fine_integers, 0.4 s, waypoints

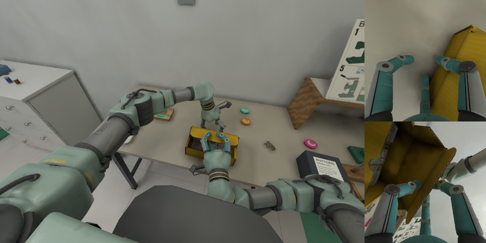R 475 2 154, 98 21 -7, 7 3 100, 22, tips 0 -19 146, 16 11 146, -15 10 146. L 635 -3 41, 8 -35 -93, -59 -77 24, 54, tips 0 35 146, 30 -18 146, -30 -17 146. Base. Head 16 45. Camera 105 22 595, 68 20 -71, 28 -96 0
47461,221,15370,11358,14291,13076,2192,0,-1900,14605,1634,1080,14621,-1503,1042,14581,63485,-270,4089,26814,-8531,2632,5396,0,3473,14639,3045,-1771,14639,-3042,-1728,14643,0,0,0,2797,7853

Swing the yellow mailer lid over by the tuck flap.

46261,304,15373,10789,15014,13745,2603,0,-2084,14639,1913,1123,14665,-1752,1034,14679,63522,-278,4069,26814,-8526,2635,5430,0,3500,14646,3050,-1781,14633,-3055,-1685,14639,14,15,2,2819,7855
